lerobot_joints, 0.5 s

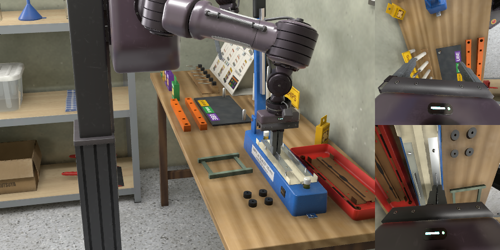R joints 79 38 -105 106 -71 -15 67, 403 -134 101, 1 0 -100, -100 0 -1, 2. L joints 134 79 -131 126 -74 4 -150, 412 304 281, 19 -11 -98, -94 27 -22, 110. Torso joints 790. Base. Camera -105 -1372 726, 18 91 -38, 98 -20 -1
{"right_j1.pos": 79.0, "right_j2.pos": 37.7, "right_j3.pos": -105.1, "right_j4.pos": 106.2, "right_j5.pos": -70.8, "right_j6.pos": -14.9, "right_j7.pos": 67.4, "right_grip.pos": 2, "left_j1.pos": 133.8, "left_j2.pos": 78.6, "left_j3.pos": -131.5, "left_j4.pos": 126.4, "left_j5.pos": -74.3, "left_j6.pos": 3.6, "left_j7.pos": -149.9, "left_grip.pos": 100, "t1.pos": 789.8, "forward.pos": 0.0, "left.pos": 0.0, "turn_left.pos": 0.0}

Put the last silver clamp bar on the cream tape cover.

{"right_j1.pos": 77.8, "right_j2.pos": 37.6, "right_j3.pos": -105.7, "right_j4.pos": 105.0, "right_j5.pos": -69.6, "right_j6.pos": -15.6, "right_j7.pos": 66.3, "right_grip.pos": 0, "left_j1.pos": 133.8, "left_j2.pos": 78.6, "left_j3.pos": -131.5, "left_j4.pos": 126.4, "left_j5.pos": -74.3, "left_j6.pos": 3.6, "left_j7.pos": -149.9, "left_grip.pos": 100, "t1.pos": 789.8, "forward.pos": -0.2, "left.pos": 0.0, "turn_left.pos": 0.0}
